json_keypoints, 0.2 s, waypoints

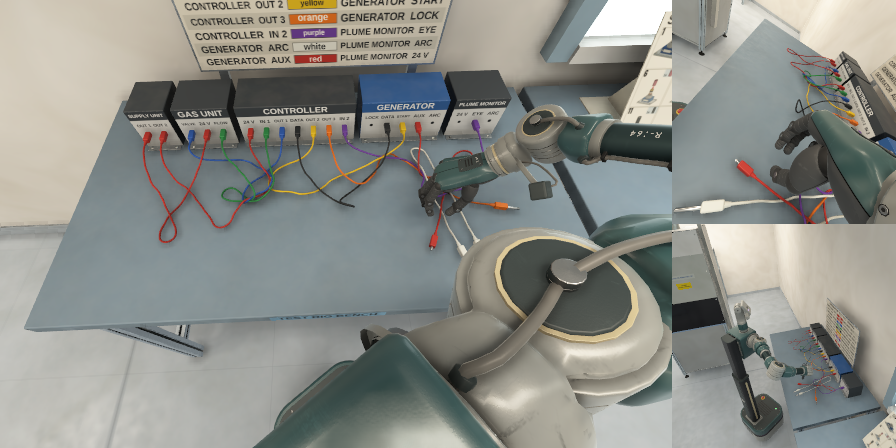R 245 -426 894, -5 12 -99, 72 69 5, 23, tips 15 28 124, 24 65 126, 6 66 125, -10 41 66, -22 39 59. Base. Head -37 60. Camera 102 -46 1440, 39 -30 -87, -61 -79 0
{"arm": {"points": [250.7, -440.7, 1012.9, 229.6, -441.1, 892.8, 260.5, -411.2, 895.0], "thumb": [15.0, 27.8, 124.3], "index": [23.6, 65.4, 125.7], "middle": [6.1, 66.4, 125.3], "ring": [-9.7, 40.5, 65.6], "little": [-21.7, 39.4, 59.3]}, "base": [0.0, 0.0, 0.000], "head": [-0.653, 1.052]}

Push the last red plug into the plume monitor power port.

{"arm": {"points": [233.9, -443.6, 987.9, 212.8, -440.8, 867.9, 248.0, -415.3, 870.1], "thumb": [15.0, 27.5, 124.4], "middle": [6.0, 66.9, 125.4], "ring": [-9.8, 40.7, 64.9], "little": [-21.6, 39.4, 59.4]}, "base": [0.1, 0.0, 0.001], "head": [-0.652, 1.051]}
